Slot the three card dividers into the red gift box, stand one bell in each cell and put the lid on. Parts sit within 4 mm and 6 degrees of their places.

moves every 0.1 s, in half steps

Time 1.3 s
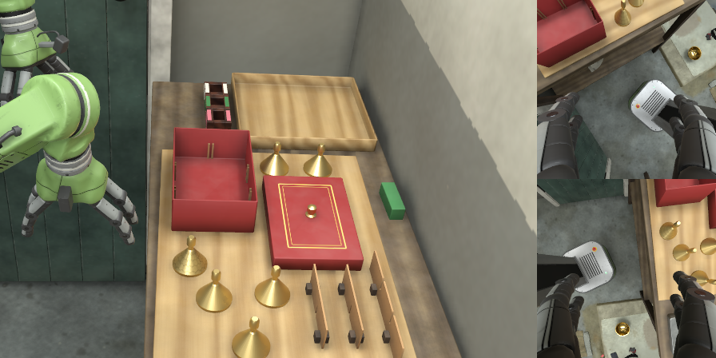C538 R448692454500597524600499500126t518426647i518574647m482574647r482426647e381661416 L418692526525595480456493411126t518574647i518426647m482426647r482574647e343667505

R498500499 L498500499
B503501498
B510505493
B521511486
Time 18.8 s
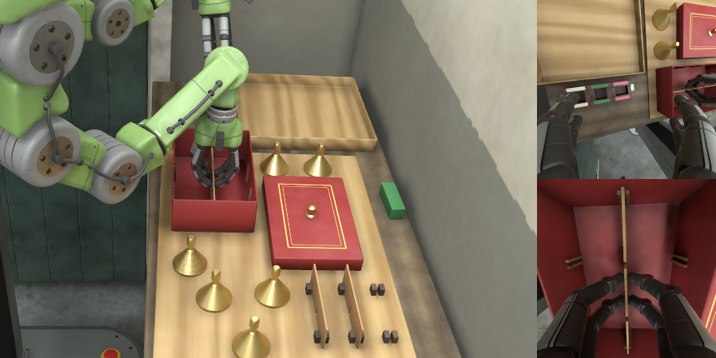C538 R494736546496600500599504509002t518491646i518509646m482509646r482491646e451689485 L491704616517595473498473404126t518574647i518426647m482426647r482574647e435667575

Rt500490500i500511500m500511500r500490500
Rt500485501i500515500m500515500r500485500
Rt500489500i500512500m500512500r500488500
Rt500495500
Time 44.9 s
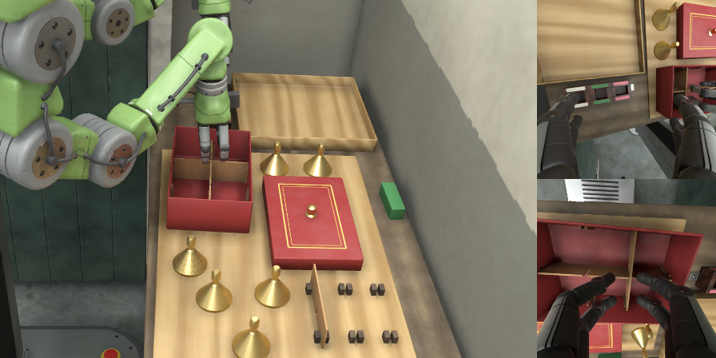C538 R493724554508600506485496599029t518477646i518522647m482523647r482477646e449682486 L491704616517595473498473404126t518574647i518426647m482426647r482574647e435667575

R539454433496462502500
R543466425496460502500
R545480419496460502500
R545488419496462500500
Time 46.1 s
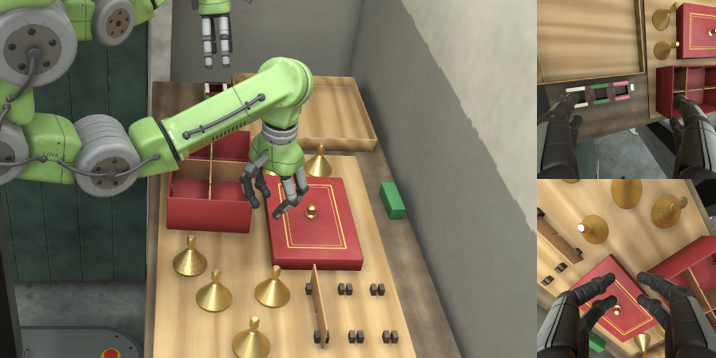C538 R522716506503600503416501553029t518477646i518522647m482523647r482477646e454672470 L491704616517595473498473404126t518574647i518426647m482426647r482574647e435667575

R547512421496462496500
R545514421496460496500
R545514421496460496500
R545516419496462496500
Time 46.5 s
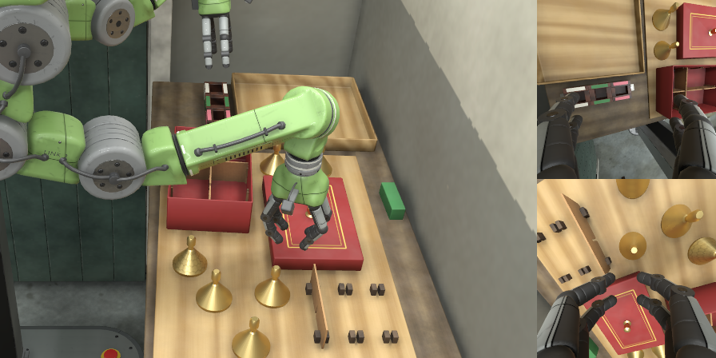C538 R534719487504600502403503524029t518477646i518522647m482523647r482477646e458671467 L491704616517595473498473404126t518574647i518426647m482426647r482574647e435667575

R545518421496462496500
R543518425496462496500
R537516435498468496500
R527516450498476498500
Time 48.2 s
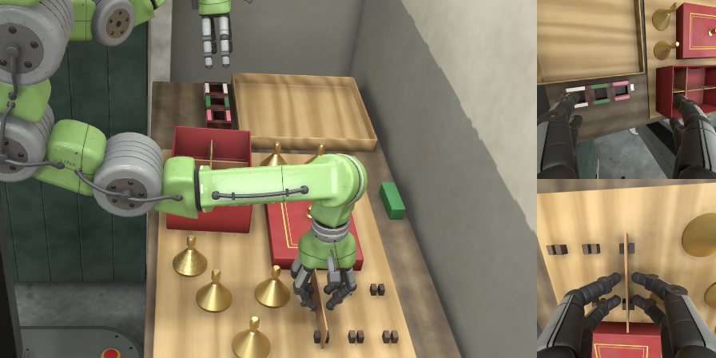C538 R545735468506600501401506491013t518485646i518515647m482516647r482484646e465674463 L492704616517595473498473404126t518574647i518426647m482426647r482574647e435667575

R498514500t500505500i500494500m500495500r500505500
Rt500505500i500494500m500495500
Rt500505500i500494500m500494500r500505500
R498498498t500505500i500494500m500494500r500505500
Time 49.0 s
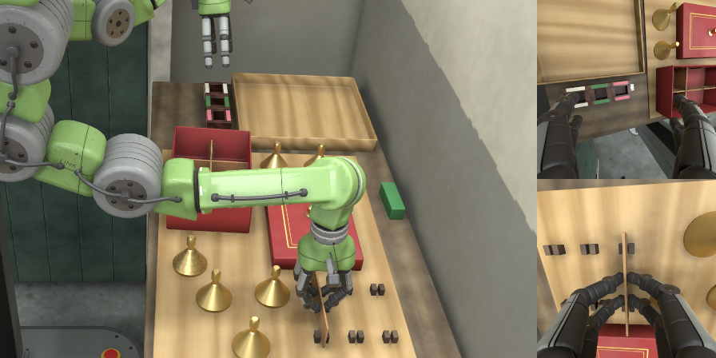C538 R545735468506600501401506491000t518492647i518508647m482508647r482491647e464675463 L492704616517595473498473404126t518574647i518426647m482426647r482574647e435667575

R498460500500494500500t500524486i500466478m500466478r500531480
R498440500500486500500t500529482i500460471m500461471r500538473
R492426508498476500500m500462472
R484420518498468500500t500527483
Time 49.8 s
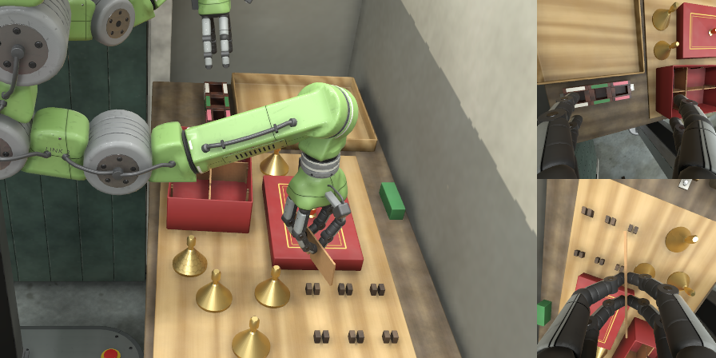C538 R538710477506600501411506456000t519494646i518506646m482505646r482493646e460666465 L491704616517595473498473404126t518574647i518426647m482426647r482574647e435667575

R449468563500462502500e478504514
R447476565498462502500e476504516
R445484567498462502500e476506514
R445490569498462502500e476506514
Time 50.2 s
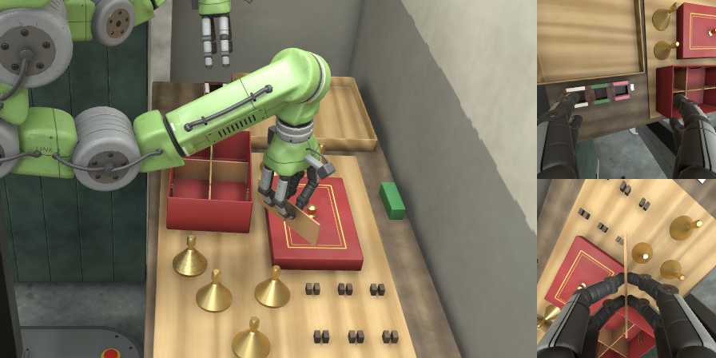C538 R526705493505600501429504430000t519494646i518506646m482505646r482493646e455667468 L491704616517595473498473404126t518574647i518426647m482426647r482574647e435667575

R447496569500462502500e478508512
R447500569500462500500e478506512
R445504567500462500500e478504510
R445506567498462500500e480502510
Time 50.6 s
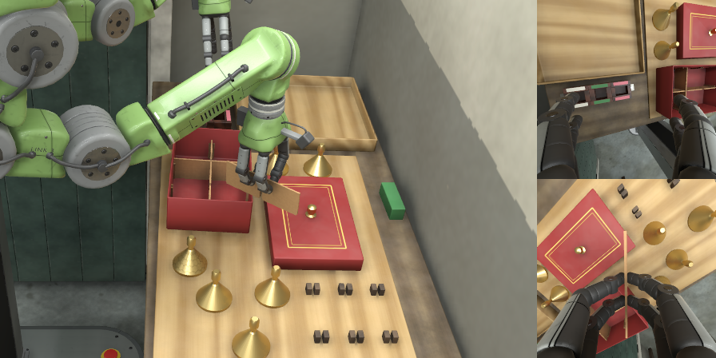C538 R515705507505600501451503413000t519494646i518506646m482505646r482493646e450668470 L491704616517595473498473404126t518574647i518426647m482426647r482574647e435667575

R445510567498462500500e484504512
R445512567500462500500e486506512
R447514565500464500500e488508512
R447516565500464500500
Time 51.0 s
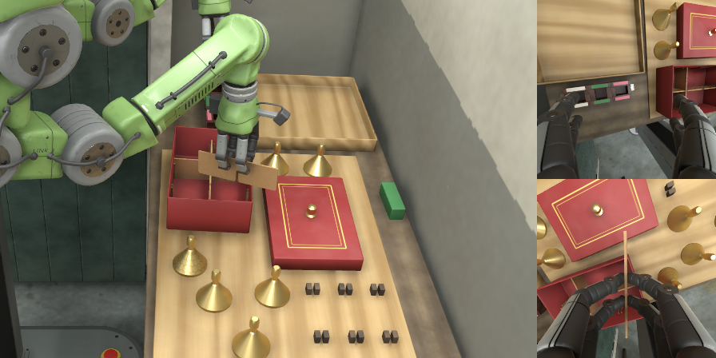C538 R505707520505600501473502404000t519494646i518506646m482505646r482493646e446670472 L491704616517595473498473404126t518574647i518426647m482426647r482574647e435667575

R447518565500462500500
R449518561500464500500
R457518551500470500500
R467514539502476500500
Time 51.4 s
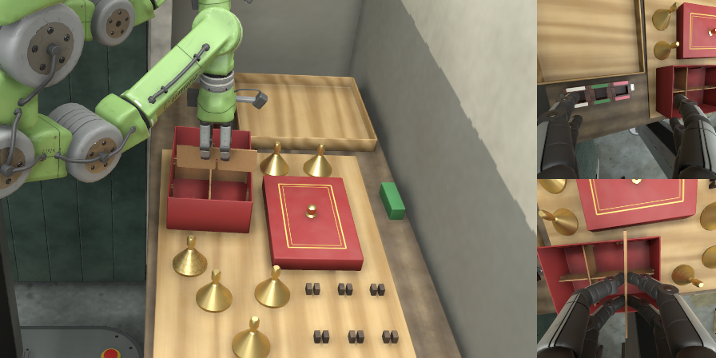C538 R494712534506600501500501400000t519494646i518506646m482505646r482493646e445671476 L491704616517595473498473404126t518574647i518426647m482426647r482574647e435667575

R480514522502486500500t500527482i500461471m500463473r500536475
R492512508
R498508500
R500504498
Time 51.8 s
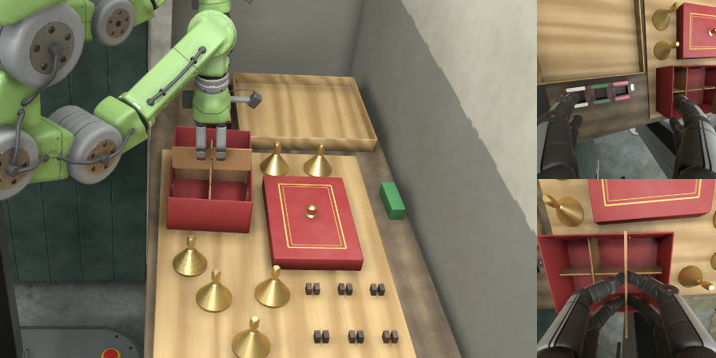C538 R493714537505600502505501400000t519494646i518506646m482505646r482493646e444673477 L492704616517595473498473404126t518574647i518426647m482426647r482574647e435667575

hold
hold
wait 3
R498502496500498500500
R500506494500496500500
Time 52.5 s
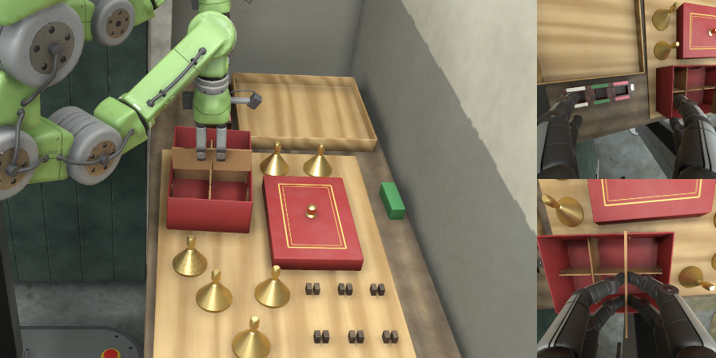C538 R493715537505600502505502400000t519494646i518506646m482505646r482493646e444673476 L491704616517595473498473404126t518574647i518426647m482426647r482574647e435667575

R500508494
R498506496
R496506498
R494508498
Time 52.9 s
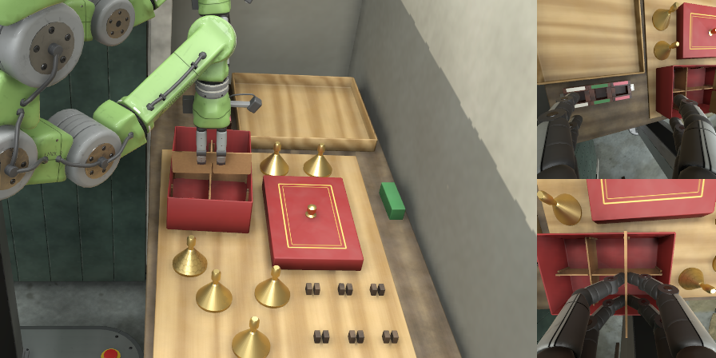C538 R493716536505600502506502400000t519494646i518506646m482505646r482493646e444674476 L491704616517595473498473404126t518574647i518426647m482426647r482574647e435667575

R494510498
R498510498498500502500
R500508498500500506500
R504508498500500508500
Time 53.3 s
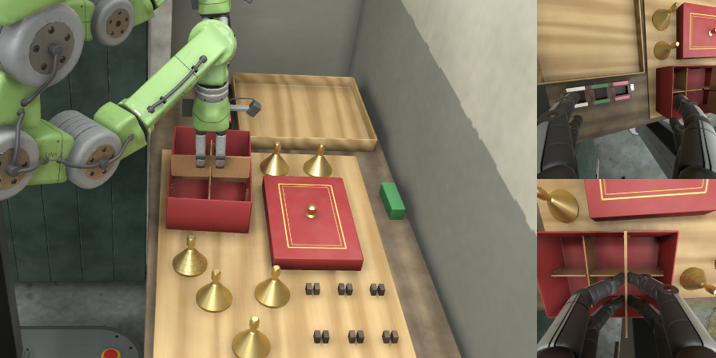C538 R493719536503600501506501400000t519494646i518506646m482505646r482493646e444675476 L491704616517595473498473404126t518574647i518426647m482426647r482574647e435667575

R504510498500500506500
R502510498
R498510498
R498510498
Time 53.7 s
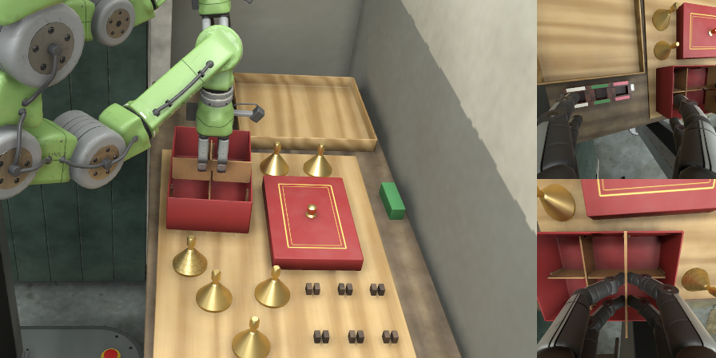C538 R493721536501600501506501400000t519494646i518506646m482505646r482493646e445675477 L492705616517595473498473404126t518574647i518426647m482426647r482574647e435667575

R498508498
R498510498
R498510498
R498510498
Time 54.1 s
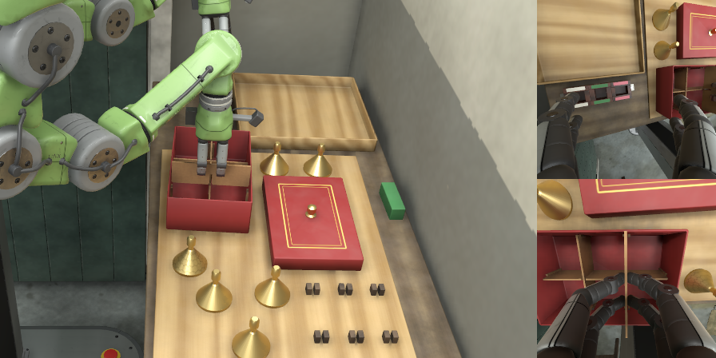C538 R493723536501600501506501400000t519494646i518506646m482505646r482493646e445677477 L491704616517595473498473404126t518574647i518426647m482426647r482574647e435667575

R500508498
R498510498i500460470m500463474
R498510498
R498510498
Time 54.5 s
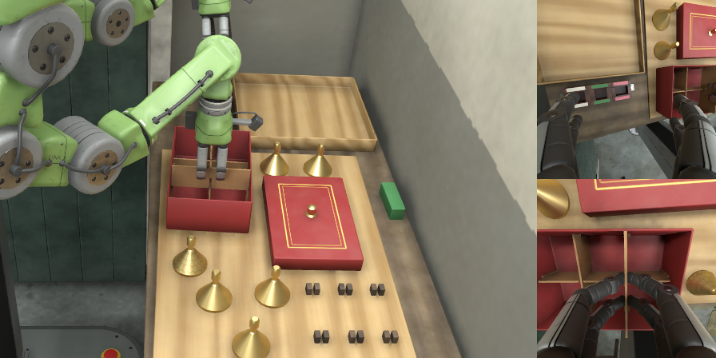C538 R493725536501600501506501400000t519494646i518506646m482505646r482493646e445678476 L491704616517595473498473404126t518574647i518426647m482426647r482574647e435667575

R500508498
R500510498
R498510498
R498510498
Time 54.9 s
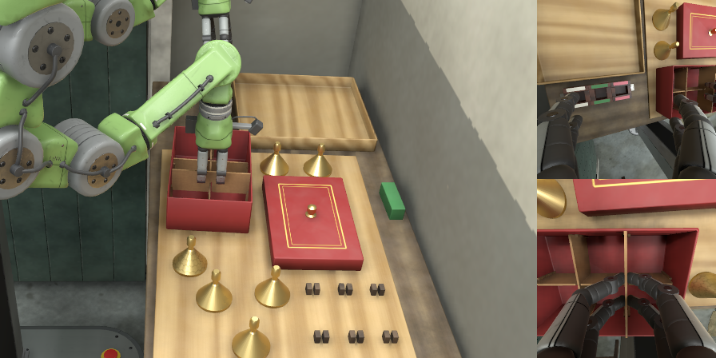C538 R493728536501600501506501400000t519494646i518506646m482505646r482493646e445679476 L491704616517595473498473404126t518574647i518426647m482426647r482574647e435667575

R498510498
R498510498
R498510498
R498510498
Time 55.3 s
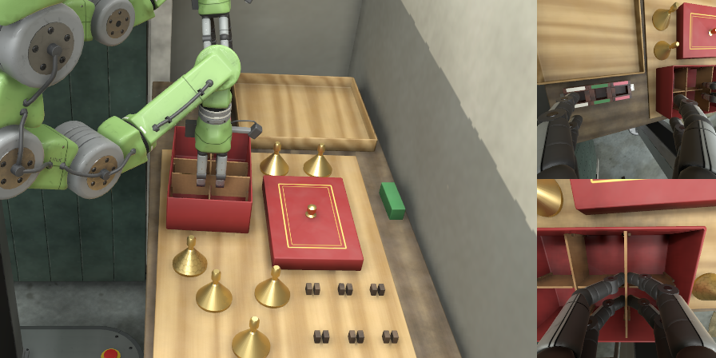C538 R493730536501600501506501400000t519494646i518506646m482505646r482493646e445680476 L491704616517595473498473404126t518574647i518426647m482426647r482574647e435667575

R498510498
R498510498
R498510498
R500510498
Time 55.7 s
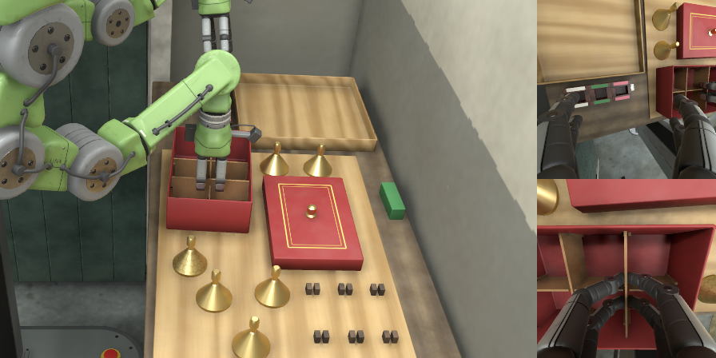C538 R493733536501600501506501400000t519494646i518506646m482505646r482493646e445681476 L491704616517595473498473404126t518574647i518426647m482426647r482574647e435667575

R500510498
R498510498
R498510498
R498508498
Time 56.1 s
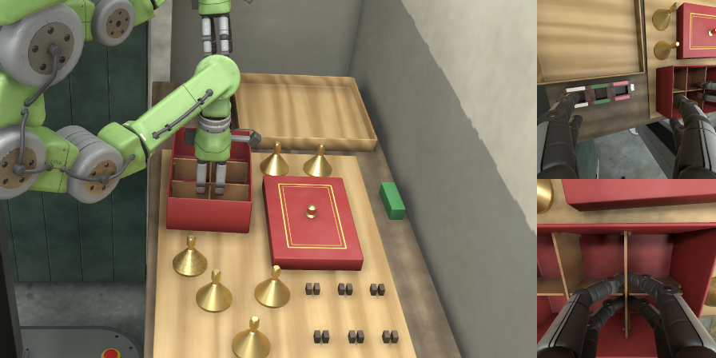C538 R493735536501600501506501400000t519494646i518506646m482505646r482493646e445682476 L491704616517595473498473404126t518574647i518426647m482426647r482574647e435667575

R498506498
hold
R498502498
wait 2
Rt500516492i500475486m500478488r500521489
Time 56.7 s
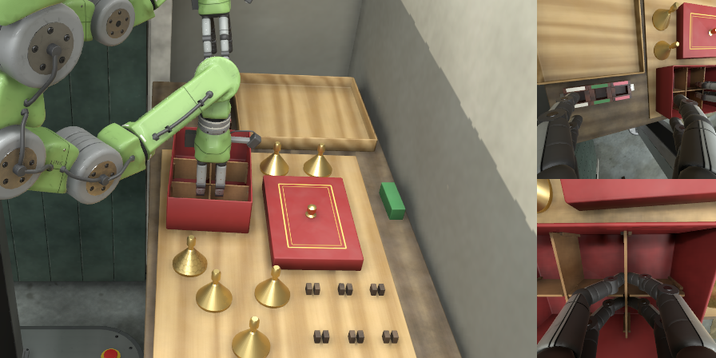C538 R493736536501600501506501400000t519494646i518506646m482505646r482493646e445682476 L491704616517595473498473404126t518574647i518426647m482426647r482574647e435667575

Rt500502499i500497499m500498499r500502499
Rt500499500i500501500m500501500r500499500
Rt500499500i500501500m500501500r500499500
Rt500498500i500501500m500501500r500499500
Ri500502500m500502500r500498500
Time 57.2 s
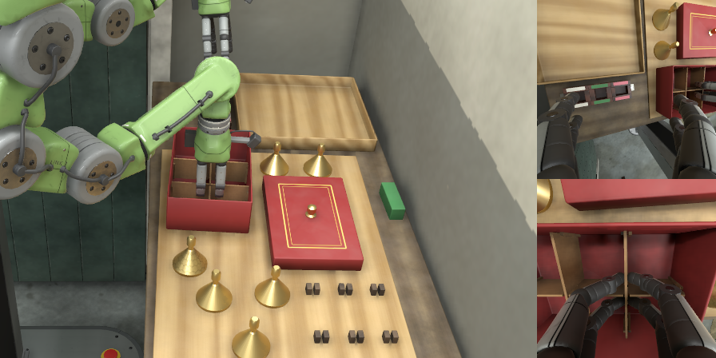C538 R493736536501600501506501400001t519491646i518508647m482508647r482491646e445682476 L491704616517595473498473404126t518574647i518426647m482426647r482574647e435667575

Rt500492500i500509500m500509500r500492500
Rt500486500i500515499m500516500r500484500
Rt500488500m500513500r500488500
Ri500508500
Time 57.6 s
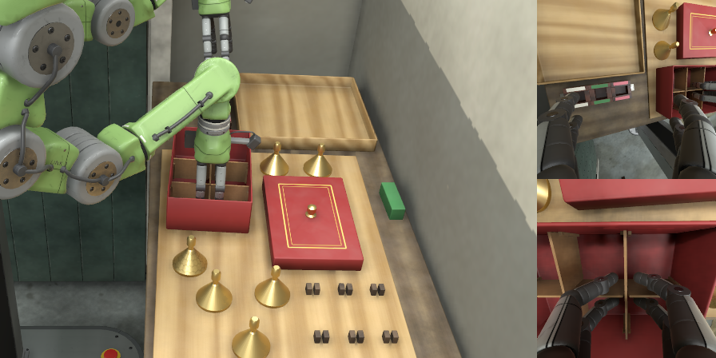C538 R493736536501600501506501400025t519479647i518520646m482520647r482479646e444682476 L491704616517595473498473404126t518574647i518426647m482426647r482574647e435667575

hold
hold
R500494498
R500482498
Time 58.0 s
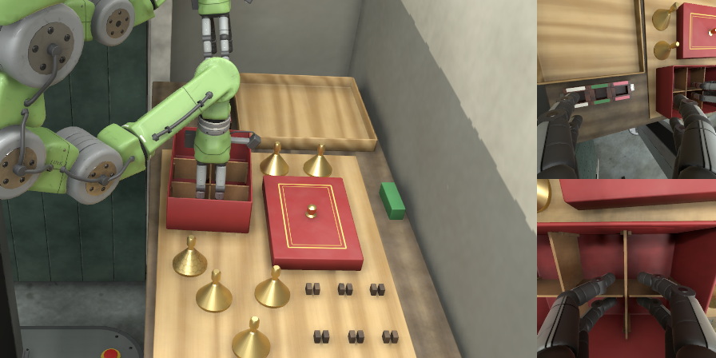C538 R493736536501600501506501400030t519477646i518523647m482523647r482477646e444682476 L491704616517595473498473404126t518574647i518426647m482426647r482574647e435667575

R498466494500496498500
R494446486500488490500
R493436468502482480500
R491436442504478474500
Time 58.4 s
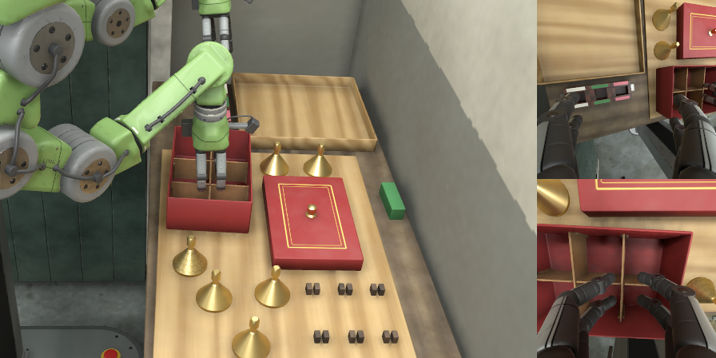C538 R493726533508600502514501401030t519477646i518523647m482523647r482477646e441679472 L492705616517595473498473404126t518574647i518426647m482426647r482574647e435667575

R491448420504474472500
R492464408504474472500
R492478402504474472500
R490490398506474474500
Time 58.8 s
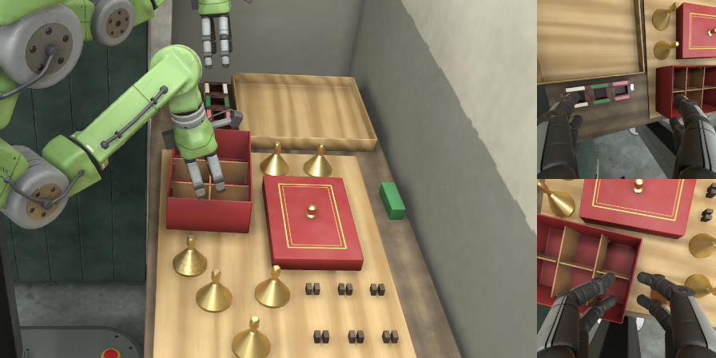C538 R492717515527596510532501405030t519477646i518523647m482523647r482477646e426679454 L491704616517595473498473404126t518574647i518426647m482426647r482574647e435667575

R490498400508474474500
R490504410508476476500
R491508428506482480500
R495510452504488488500
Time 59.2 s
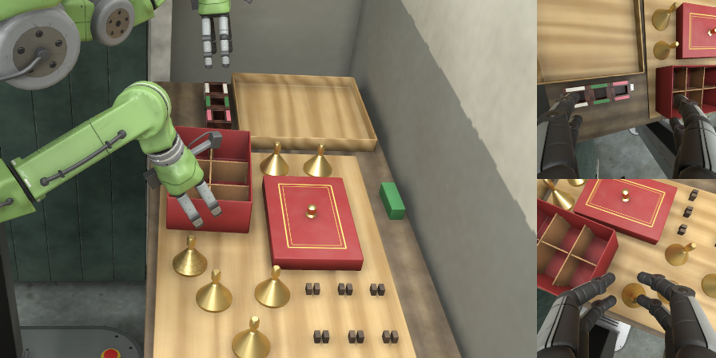C538 R491717497540589522548500412030t519477646i518523647m482523647r482477646e404678441 L491704616517595473498473404126t518574647i518426647m482426647r482574647e435667575

R498508474502494492500
R500504490
R500502496500500500500
hold
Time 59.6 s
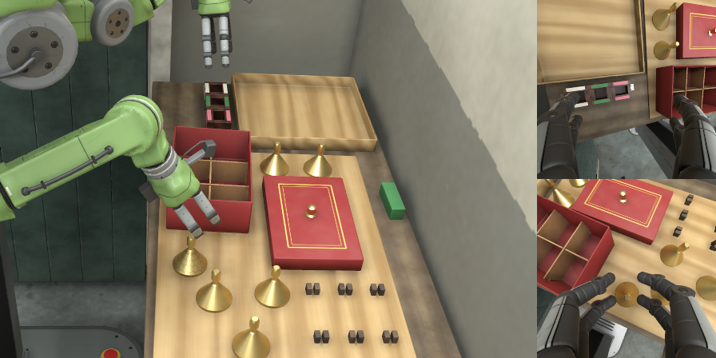C538 R491718494542587524550499414030t519477646i518523647m482523647r482477646e399678441 L491704616517595473498473404126t518574647i518426647m482426647r482574647e435667575

hold
R498522500i500499500m500499500
R500544500t500505499i500492498m500492498r500507499
R500550500t500502500i500498500m500498500r500501500
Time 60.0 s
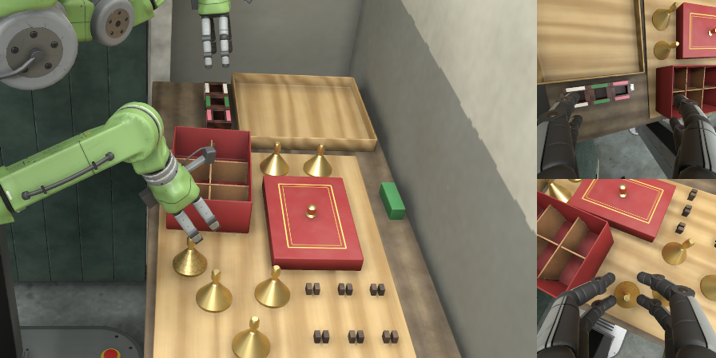C538 R491723494542588524550499414027t519478646i518522647m482521646r482478646e398679441 L491704616517595473498473404126t518574647i518426647m482426647r482574647e435667575

R500544498t500504499i500494498m500495498r500505499
R500524500t500499501i500502501m500502501r500499501
R498508498
R498500500r500499501
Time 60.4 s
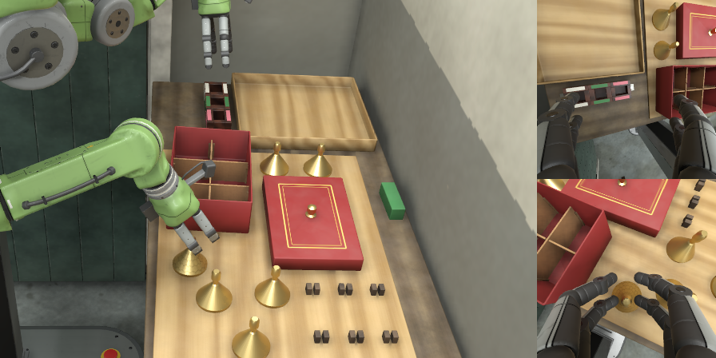C538 R491729494542588524550500413022t519480646i518519646m482519646r482480646e398680441 L491704616517595473498473404126t518574647i518426647m482426647r482574647e435667575

Re500532504
Re500532504
Re500526504
hold
hold
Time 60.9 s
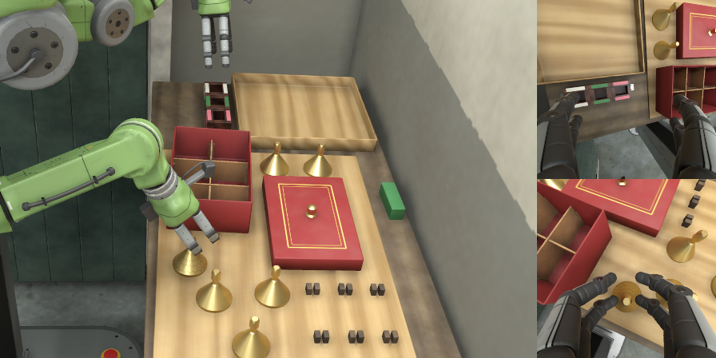C538 R491729494542588524550500413025t519479647i518520647m482520647r482480647e398681441 L491704616517595473498473404126t518574647i518426647m482426647r482574647e435667575

Rt500504500i500497500m500497500r500503500
Rt500506500i500495500m500495500r500505500
Rt500506500i500495500m500495500r500505500
Rt500506500i500495500m500495500r500505500
Rt500506500i500495500m500495500r500505500
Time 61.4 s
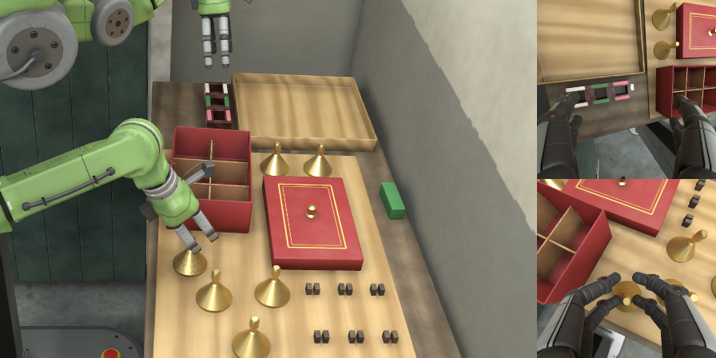C538 R491729494542588524550500413014t519486647i518516647m482515647r482484647e398681441 L491704616517595473498473404126t518574647i518426647m482426647r482574647e435667575

Rt500506500i500495500m500495500r500505500
Rt500506500i500494500m500499500r500500499
Rt500506499i500494499m500500499r500500499
Rt500505500i500494500
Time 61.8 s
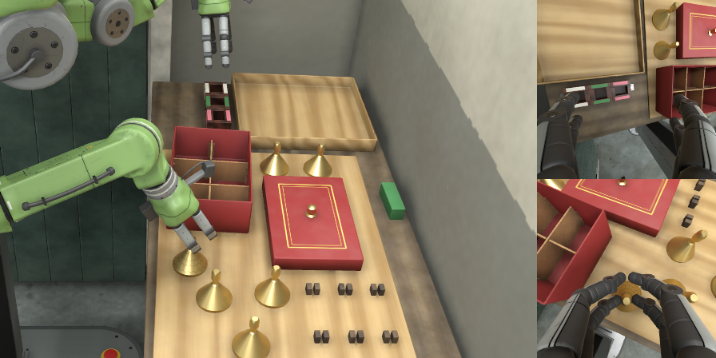C538 R491729494542588524550500413000t519493647i518509647m482515647r482485647e398681441 L491704616517595473498473404126t518574647i518426647m482426647r482574647e435667575

Rt500503500i500495500
Rt500503498i500495498m500492498r500507498
Rt500504498i500494497m500491498
Rt500503498i500496497m500493498r500506498
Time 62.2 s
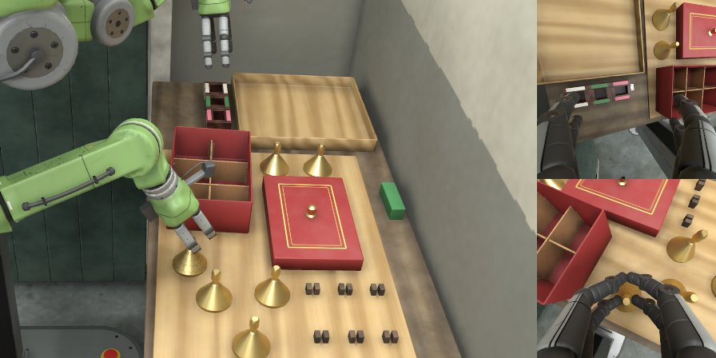C538 R491729494542588524550500413000t519495647i518507647m482514647r482485646e398681441 L491704616517595473498473404126t518574647i518426647m482426647r482574647e435667575

R500496498
R500492498r500505498
R500488500e500506502
R498480500e504512502 Le500498500
